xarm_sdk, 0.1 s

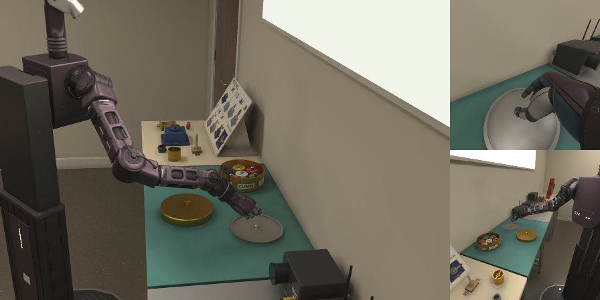R 331 -654 73, 66 -5 -75, -6 -100 1, 12, tips 13 22 104, 13 57 105, 5 37 62, -9 33 56, -18 33 50. Base. Camera -813 -1425 883, 72 57 -40, 64 -77 5
arm.set_servo_cartesian([331.5, -654.4, 73.1, 179.4, -41.7, -3.1])
arm.set_gripper_position(127)
arm.move_thumb(12.5, 22.1, 104.2)
arm.move_index(13.1, 56.8, 105.4)
arm.move_middle(5.3, 36.6, 62.1)
arm.move_ring(-8.6, 33.4, 55.8)
arm.move_little(-18.3, 32.9, 50.1)
base.move(0.0, 0.0, 0.0)

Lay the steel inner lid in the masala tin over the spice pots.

arm.set_servo_cartesian([324.8, -660.1, 54.9, 180.2, -42.8, -6.5])
arm.set_gripper_position(126)
arm.move_thumb(12.4, 22.1, 104.2)
arm.move_index(13.0, 56.5, 105.4)
arm.move_middle(5.2, 36.7, 61.7)
arm.move_ring(-8.7, 33.3, 55.7)
arm.move_little(-18.1, 32.9, 50.1)
base.move(-0.1, 0.1, 0.0)
